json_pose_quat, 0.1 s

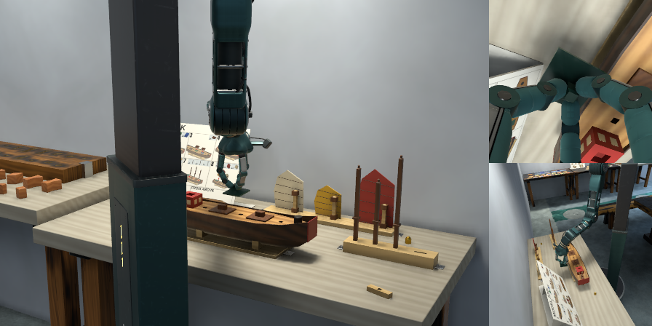R 250 361 879, 1 0 -100, -85 -53 0, 12, tips 0 -13 151, 13 7 152, -13 7 152. Base. Camera -472 -1278 1377, 40 88 -24, 91 -41 0
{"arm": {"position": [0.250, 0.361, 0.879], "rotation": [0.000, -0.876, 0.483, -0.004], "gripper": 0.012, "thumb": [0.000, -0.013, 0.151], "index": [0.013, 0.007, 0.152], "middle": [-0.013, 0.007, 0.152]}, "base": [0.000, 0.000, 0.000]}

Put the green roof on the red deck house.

{"arm": {"position": [0.200, 0.371, 0.898], "rotation": [-0.001, -0.882, 0.470, -0.003], "gripper": 0.000, "thumb": [0.000, -0.005, 0.147], "index": [-0.002, -0.001, 0.144], "middle": [0.002, 0.000, 0.145]}, "base": [0.000, 0.000, 0.001]}
